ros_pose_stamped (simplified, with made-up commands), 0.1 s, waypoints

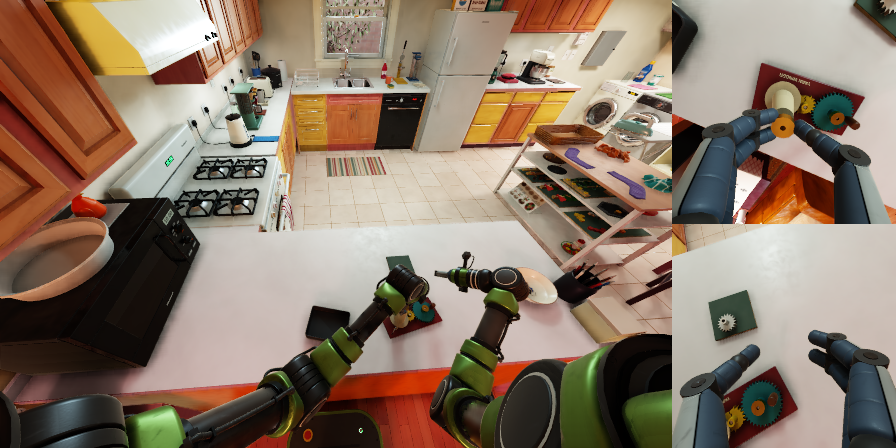R 547 -449 1070, 56 -11 -82, -21 -98 -2, 53, tips 0 -36 146, 12 35 147, -12 35 147. L 448 -262 1052, 1 0 -100, 43 -90 1, 15, tips 0 18 144, 12 -14 146, -12 -15 146. Base. Camera 130 7 1808, 69 -5 -72, -6 -100 1
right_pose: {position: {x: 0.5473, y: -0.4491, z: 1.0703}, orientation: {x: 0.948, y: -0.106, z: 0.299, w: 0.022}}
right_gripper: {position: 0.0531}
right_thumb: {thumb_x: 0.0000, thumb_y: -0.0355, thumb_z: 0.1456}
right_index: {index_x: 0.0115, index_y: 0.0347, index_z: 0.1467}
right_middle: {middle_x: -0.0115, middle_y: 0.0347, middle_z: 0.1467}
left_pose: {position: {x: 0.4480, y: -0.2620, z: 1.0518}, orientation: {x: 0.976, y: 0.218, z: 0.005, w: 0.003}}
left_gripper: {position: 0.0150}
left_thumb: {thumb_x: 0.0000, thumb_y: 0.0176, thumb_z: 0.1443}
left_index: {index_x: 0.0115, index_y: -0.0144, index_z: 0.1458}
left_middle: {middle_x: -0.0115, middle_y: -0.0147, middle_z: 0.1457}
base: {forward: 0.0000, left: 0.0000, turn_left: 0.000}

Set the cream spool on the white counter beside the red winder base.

right_pose: {position: {x: 0.5474, y: -0.4488, z: 1.0709}, orientation: {x: 0.947, y: -0.104, z: 0.303, w: 0.025}}
right_gripper: {position: 0.0518}
right_thumb: {thumb_x: 0.0000, thumb_y: -0.0348, thumb_z: 0.1456}
right_index: {index_x: 0.0115, index_y: 0.0339, index_z: 0.1467}
right_middle: {middle_x: -0.0115, middle_y: 0.0339, middle_z: 0.1467}
left_pose: {position: {x: 0.4426, y: -0.2499, z: 1.0673}, orientation: {x: 0.986, y: 0.164, z: 0.033, w: 0.015}}
left_gripper: {position: 0.0007}
left_thumb: {thumb_x: 0.0000, thumb_y: 0.0066, thumb_z: 0.1403}
left_index: {index_x: 0.0115, index_y: -0.0048, index_z: 0.1425}
left_middle: {middle_x: -0.0115, middle_y: -0.0062, middle_z: 0.1422}
base: {forward: -0.0003, left: -0.0004, turn_left: 0.000}
